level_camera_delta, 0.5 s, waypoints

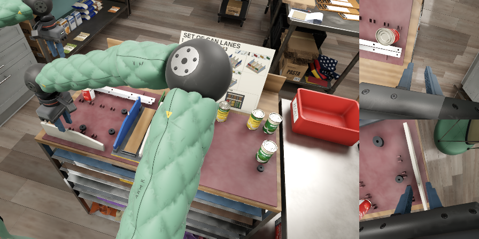R -367 642 513, 0 100 0, -28 0 -96, 30. L -474 561 828, 0 100 0, -96 0 27, 26. Camera 756, 5 75 66, 100 -7 0

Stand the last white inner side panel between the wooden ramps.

R501576500500500500500 L500500500
